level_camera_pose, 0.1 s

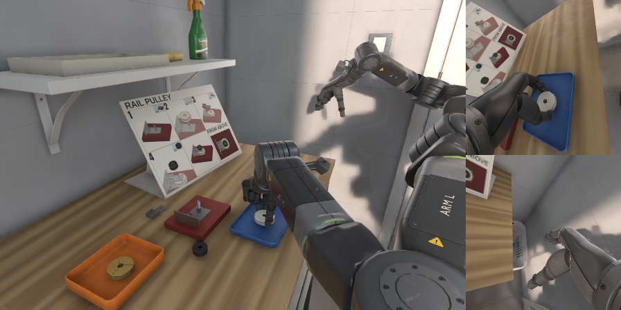R 366 235 992, 0 100 0, -52 0 86, 96, tips 15 -12 123, 21 106 124, 4 106 125, -13 107 122, -28 104 102. L 82 393 553, 0 100 0, 13 0 -99, 43, tips 15 -18 124, 24 -76 125, 6 -77 125, -10 -41 58, -21 -40 53. Base. Camera 419, 0 39 92, 100 0 0
R591559498500600500448500586096t500500500i500500500m500500500r500500500l500500500 L520598388500600500513500401043t500500500i500500500m500500500r500500500l500500500 B500500500

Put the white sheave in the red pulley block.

L518591388500600500519500402029t501485498i499507499m500507499r500500499l500499499
